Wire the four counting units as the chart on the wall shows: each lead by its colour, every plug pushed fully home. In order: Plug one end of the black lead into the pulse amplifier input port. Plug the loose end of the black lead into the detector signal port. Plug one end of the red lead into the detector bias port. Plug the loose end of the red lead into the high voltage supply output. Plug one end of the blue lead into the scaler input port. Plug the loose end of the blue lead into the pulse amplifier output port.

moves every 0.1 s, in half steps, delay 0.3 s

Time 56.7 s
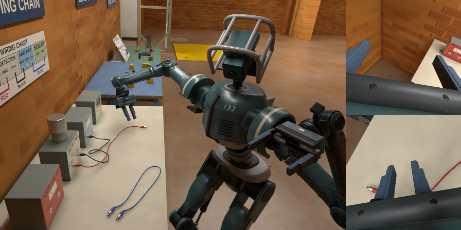C525 R452667579543580459431499427027e499604619 L560590381416524452451504587110e637644397

R504512541500464500500
R505512542500464500500
R505512542501464501500
R504512541501464501500
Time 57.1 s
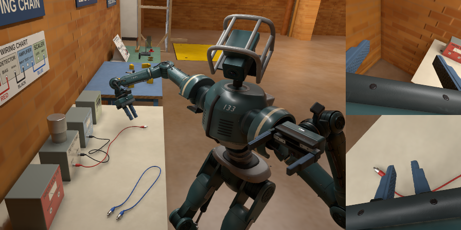C525 R453670588553580472454500411027e496606618 L560590381416524452451504587110e637644397

R503512537501466501500
R501510530501474501500
R503506523500482500500
R503502511500490500500
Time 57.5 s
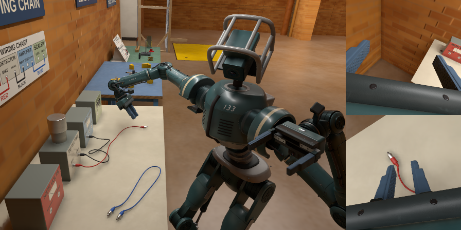C525 R454672597557581488479500402027e494607617 L560590381416524452451504587110e637644397

hold
hold
R513516499500500500504
R527532499
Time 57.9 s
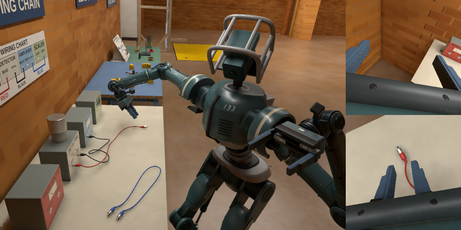C525 R455673600558581493488500401027e494607617 L560590381416524452451504587110e637644397

R535542499
R538546499
R531542500501500499500
R521534499
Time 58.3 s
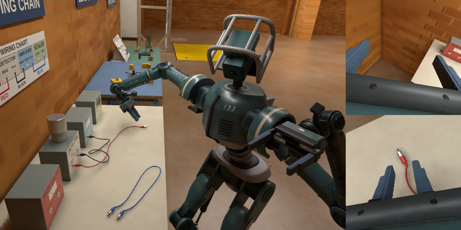C525 R460679599558581493488500401031e496605618 L560590381416524452451504587110e637644397

R514530497e503510503
R511524497e501508501
R504514499
hold
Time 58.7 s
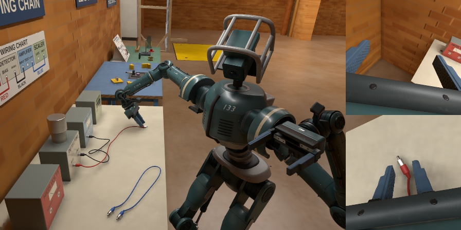C525 R465687599559581493488501401031e497605618 L560590381416524452451504587110e637644397

R500500500
R500500500500502500469
hold
hold
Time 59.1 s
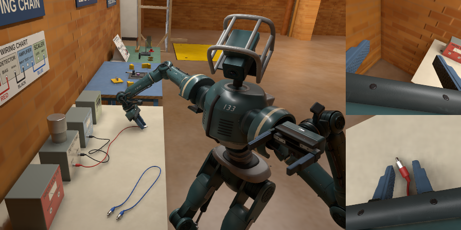C525 R466689599559581493488501401031e496606618 L560590381416524452451504587110e637644397

hold
hold
hold
hold
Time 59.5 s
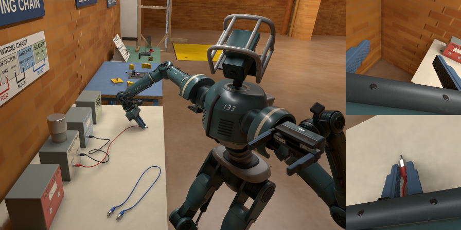C525 R466689599559581493487501401012e497606618 L560590381416524452451504587110e637644397

hold
R499482496500508500500
R497462489500518500500
R496444482500526500500
R494436475500532500500
R492442463500536500500
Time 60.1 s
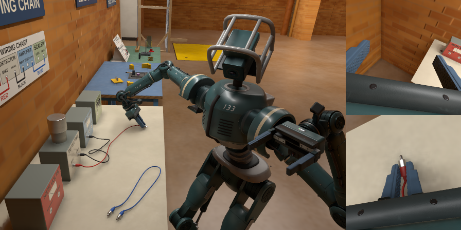C525 R465685598558581489481501402012e498604619 L560590381416524452451504587110e637644397

R488456450500538500500
R483472435500538500500
R479488425500538500500
R479496419497538500500
